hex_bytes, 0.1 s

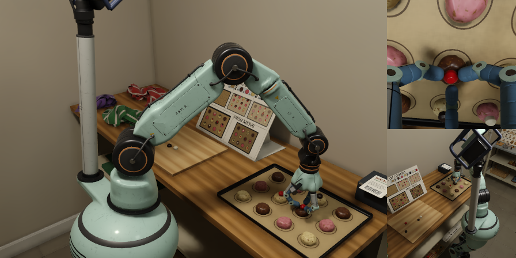R 344 768 952, -1 100 1, -29 -1 96, 22, tips 0 -20 132, 16 9 132, -16 10 132. Base. Camera 797, -1 44 90, 100 2 0

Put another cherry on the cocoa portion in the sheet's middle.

88A87578E8007FF80EBA280080C7FC800800800800800800800800800
